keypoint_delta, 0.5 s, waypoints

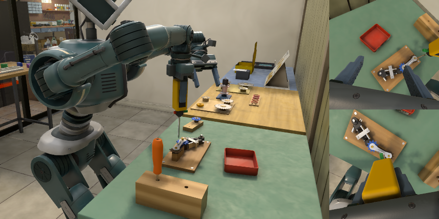R 58 270 951, 1 100 1, 37 1 -93, 42. L 174 255 1095, 21 76 -61, -94 -1 -34, 80. Base. Camera 516, 1 32 95, 100 -2 0

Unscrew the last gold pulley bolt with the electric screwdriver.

R493531480502501491495501509 L500501500 B500500500
